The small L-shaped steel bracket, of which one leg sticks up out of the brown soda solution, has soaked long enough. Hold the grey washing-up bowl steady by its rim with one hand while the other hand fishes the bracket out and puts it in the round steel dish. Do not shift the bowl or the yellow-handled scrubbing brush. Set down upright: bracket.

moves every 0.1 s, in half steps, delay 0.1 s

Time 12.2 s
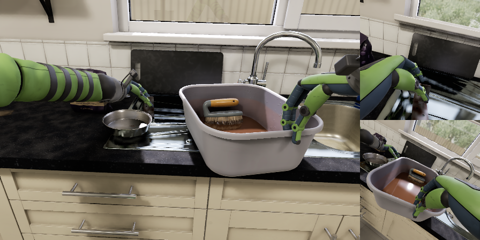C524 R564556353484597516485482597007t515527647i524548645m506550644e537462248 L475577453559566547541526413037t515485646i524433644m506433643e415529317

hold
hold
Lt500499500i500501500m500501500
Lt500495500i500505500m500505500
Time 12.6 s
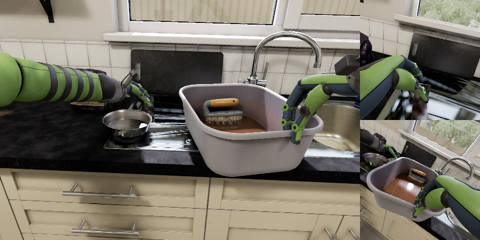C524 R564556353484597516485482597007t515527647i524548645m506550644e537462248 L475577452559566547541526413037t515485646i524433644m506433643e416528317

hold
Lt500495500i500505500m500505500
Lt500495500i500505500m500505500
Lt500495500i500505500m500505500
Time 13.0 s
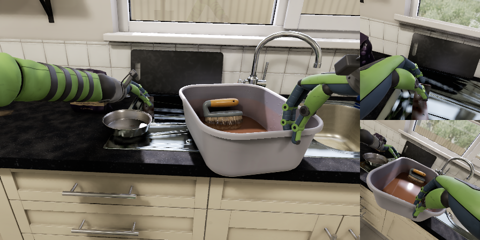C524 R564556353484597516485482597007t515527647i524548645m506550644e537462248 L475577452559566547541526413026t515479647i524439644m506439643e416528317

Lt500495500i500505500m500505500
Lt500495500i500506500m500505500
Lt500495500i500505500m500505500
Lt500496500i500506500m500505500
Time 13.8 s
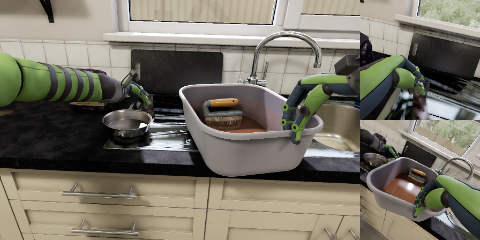C524 R564556353484597516485482597007t515527647i524548645m506550644e537462248 L475577452559566547541526413004t515470646i523451644m506451644e416528317

Lt500495500i499504498m500501499
Lt500486499i497509495m500503497
Lt501476497i497513493m500504496
Lm500506497
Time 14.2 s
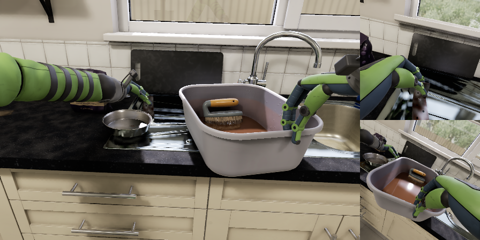C524 R564556353484597516485482597007t515527647i524548645m506550644e537462248 L475577452559566547541526413000t515468646i523453644m506452643e416528317

Lt502477497i497514493m500508496
hold
hold
L498486496
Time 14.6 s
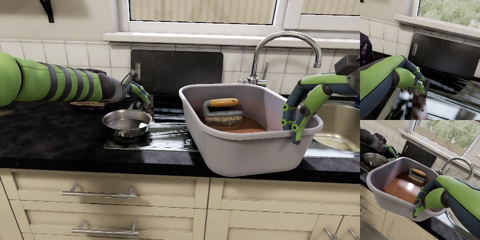C524 R564556353484597516485482597007t515527647i524548645m506550644e537462248 L475577452559566547541526413000t515467646i524453644m507452643e416528317

L497472494
L495444488
L492420481
L488406465e495404472
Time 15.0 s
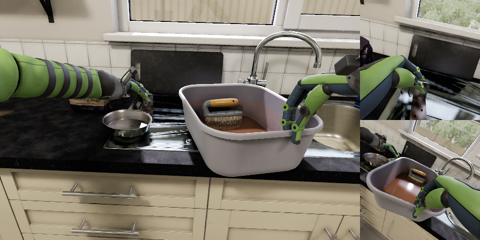C524 R564556353484597516485482597007t515527647i524548645m506550644e537462248 L474573452559566547541526413000t515467646i524454644m507452644e415526316

L485410449e507388455
L484432439
L482456438
L478472438t503478498
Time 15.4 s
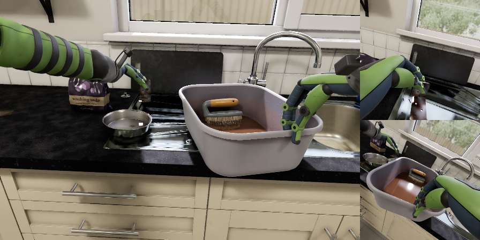C524 R564556353484597516485482597007t515527647i524548645m506550644e537462248 L473558444559565547541526413000t515467646i524454644m507452644e420505306

L475480432e584462419
L469486417498498502500e589468408
L464494403e589474402
L463502395e588484400
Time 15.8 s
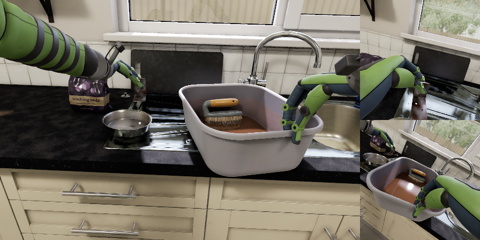C524 R564556353484597515485482597007t515527647i524548645m506550644e537462248 L469555432559566547541526413000t515467646i524454644m507452644e436500290

L466510399e575492410
L471522411e561502425
L477526430500500500500e545510447
L485526453e531514467
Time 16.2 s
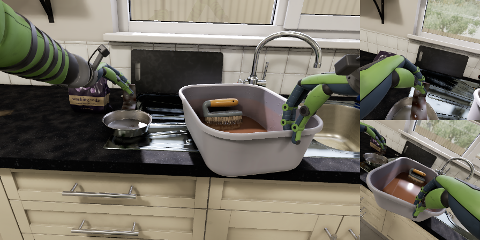C524 R564556353484597516485482597007t515527647i524548645m506550644e537462249 L464557418558566547542526413000t515467646i524454644m507452644e446499279

L491518473t504478497m498510495e518512482
L497510486e509506493
Le502502500
L498500496
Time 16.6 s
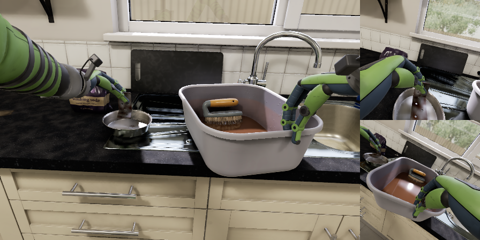C524 R564556353484597516485482597007t515527647i524548645m506550644e537462249 L462561412558566547541526413000t515467646i524454644m505452644e450501274

hold
hold
Ri496486493
hold
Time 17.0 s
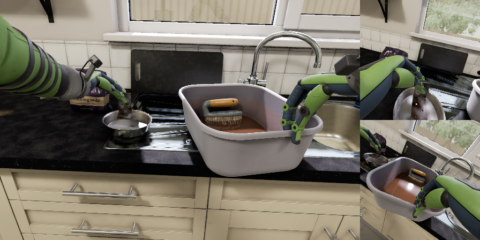C524 R564556353484597516485482597007t515527647i524548645m506550644e537462249 L462561411558566547541526413000t515467646i524454644m505452644e450501274

hold
L498498500
hold
hold
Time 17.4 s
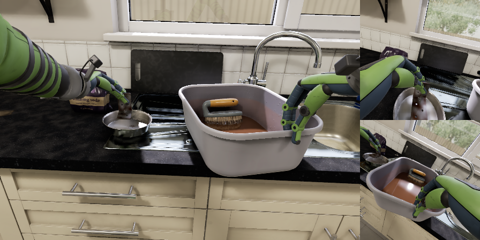C524 R564556353484597516485482597007t515527647i524548645m506550644e537462249 L462561412558566547541526413000t515467646i524454644m505452644e450501274

hold
L498510498
L498520498
L498536498
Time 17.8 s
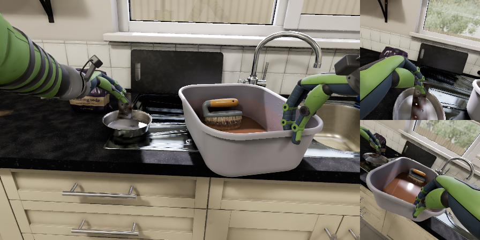C524 R564556353484597516485482597007t515527647i524548645m506550644e537462249 L462562412558566547541526413000t515467646i524454644m505452644e451502274

L498542500502500500500
L500544500
L500536498
L498526498
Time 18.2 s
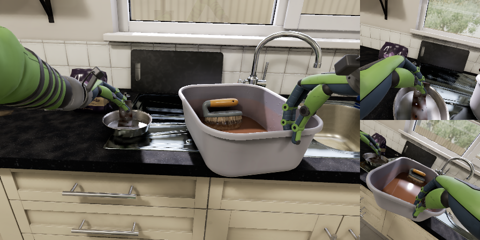C524 R564556353484597516485482597007t515527647i524548645m506550644e537462248 L463569412558566548541526413000t515467646i524454644m505452644e453508275

L498516496
hold
hold
L498498498
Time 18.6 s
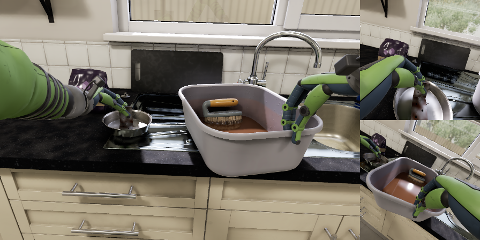C524 R564556353484597516485482597007t515527647i524548645m506550644e537462249 L462572412558566548541526413000t516467646i524454644m505452644e454510275

hold
hold
L498500498e504510500
L498502498
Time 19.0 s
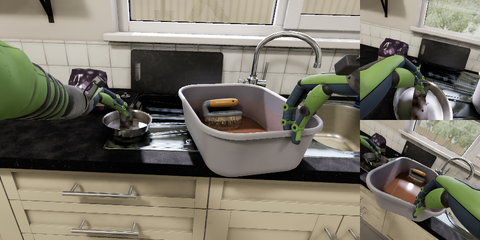C524 R564556353484597516485482597007t515527647i524548645m506550644e537462249 L462572412558566548541526413000t516467646i524454644m505452644e454510276

L500506498
L498508498
R498498498500500500500 L498498498
hold
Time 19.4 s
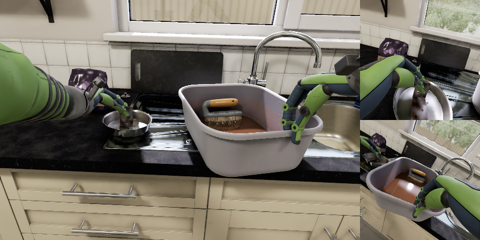C524 R564556353484597516485482597007t515527647i524548645m506550644e537462248 L463573412558566548541527413000t516467646i524453644m505452644e455511275

hold
hold
hold
hold
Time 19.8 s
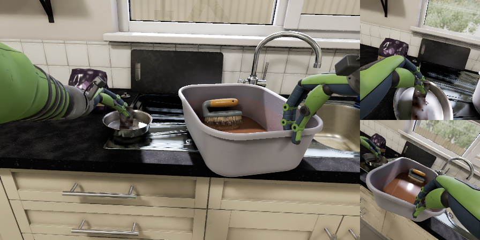C524 R564556353483597516485482597007t515527647i524548644m506550644e537462248 L463572412558566548541526413000t516467646i524453644m505452644e454511275

Lt503480498i496513494m500508496
Lt501491499i498506497m500504498
Lt500501500i500499500m500499500
Lt500501500
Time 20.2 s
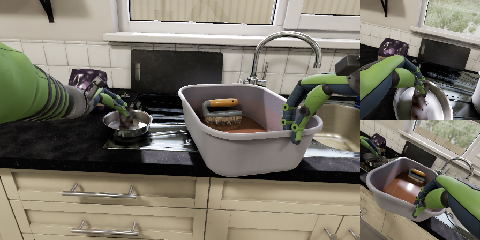C524 R564556353483597516485482597007t515527647i524548645m506550644e537462248 L462572412558566548541526413000t516468646i524453644m505452644e454511275

Lt500501501i500498500m500498500
Lt500502500i500498499m500498499
Lt500504500i500496499m500496499
Lt500511500i499488500m500491500
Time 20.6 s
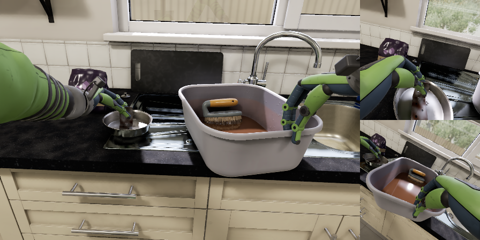C524 R564556353483597516485482597007t515527647i524548645m506550644e537462248 L462572412558566548541526413005t516470646i524450644m505450644e454511275

Lt500512500i499486500m500488500
Lt499508500i499490500
Lm501495500
hold
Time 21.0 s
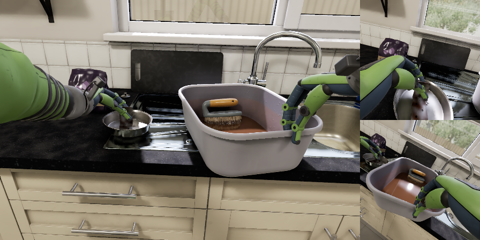C524 R564556353483597516485482597007t515527647i524548645m506550644e537462248 L462572412558566548541526413028t515481647i523437644m505438643e454511275

Lt500501500
hold
hold
Rt501512499i497491496m500497498 L498484498
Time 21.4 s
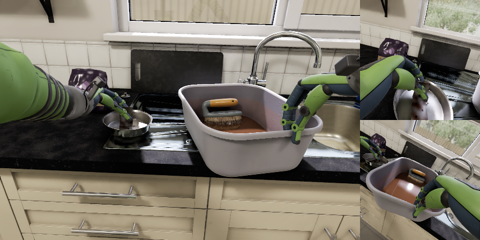C524 R564556353483597516485482597007t515527647i524548645m506550644e537462248 L462572412558566548541526413030t515481647i523437643m506437643e454511275

Rt500503500i499498499m500499500 L496466498
Rt500499500i500501500m500501500 L496436496
Rt500499500i501501500m500501500 L493412491e468428485
Rt500499501i500502500m500502500 L488398479e463416474
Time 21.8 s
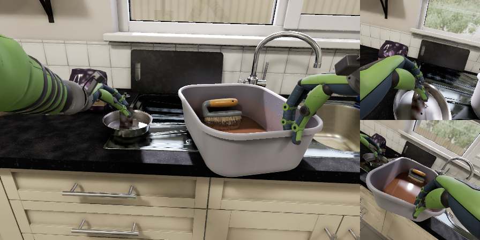C524 R564556353483597516485482597010t515525647i523549645m506551645e537462248 L462568412558566548541527413030t515482647i523437643m506437643e453507275

Rt500498501i500502500m500503500 L482396464e464412461
Rt500493500i500509499m500509499 L476404446e468414445
R498494498t500486499i500517499m500514499 L473416428e475420432
R498480496t500484498i499519499m500516499 L470430419e478430426
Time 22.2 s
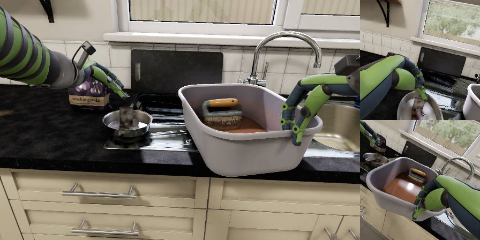C524 R564556353483597515485482597020t515521647i524555644m506557644e537462248 L460549406558566548541527413030t515482647i523437643m506437643e446489266

R499460494t500489499i499513500 L469440417e480438426
R504430481t500497499m500506500 L475454432
R510406465t500502500i500501500 L481468450
R516402440 L487482473
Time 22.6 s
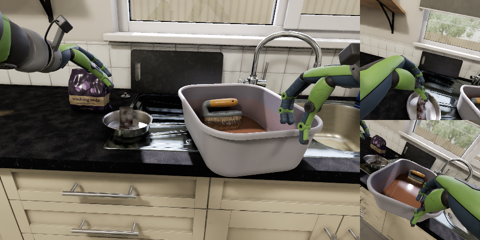C524 R565548352484597516485482597047t515509646i523571644m506571643e535460244 L455540393558566548541527413030t515482647i523437643m506437643e443480254

R518412424 L493490487
R517436426
R512458442
R507478467
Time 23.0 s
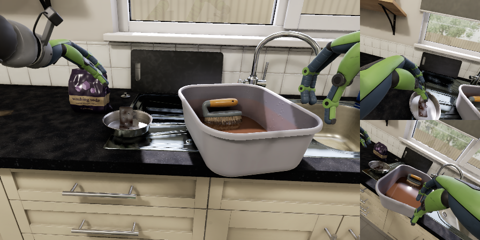C524 R568535341484597516485482597046t515510646i523571644m506571643e533457232 L454538391558566548541527413030t515482647i523437643m506437643e442479253

hold
R497496494
hold
hold
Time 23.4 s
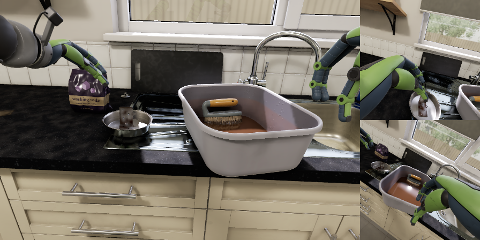C524 R568533338484597516485482597046t515510646i523571644m506571643e533457230 L454539391558566548541526413030t515482647i523437643m506437643e442479253

hold
hold
hold
hold
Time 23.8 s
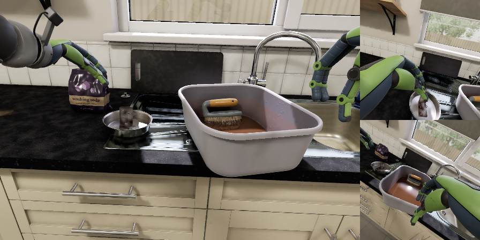C524 R568533338483597515485482597046t515510646i523571644m506571643e533457230 L454538391558566548541526413030t515482647i523437643m506437643e442479253

hold
hold
hold
hold
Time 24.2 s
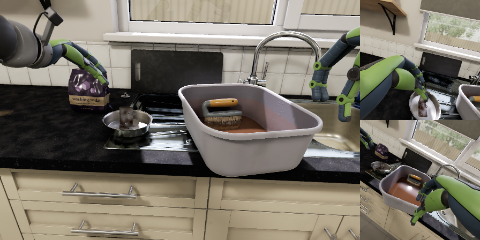C524 R568533338483597515485482597046t515510646i523571644m506571643e533457230 L454538391558566548541526413030t515482647i523437643m506437643e442479253

hold
hold
hold
hold
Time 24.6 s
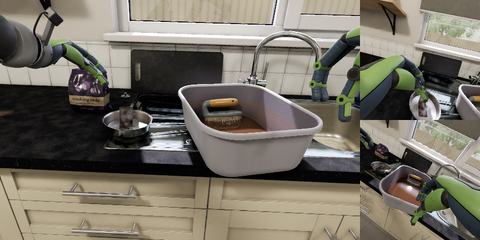C524 R568533338483597515485482597046t515510646i523571644m506571643e533457230 L454538391558566548541526413030t515482647i523437643m506437643e442479253

done
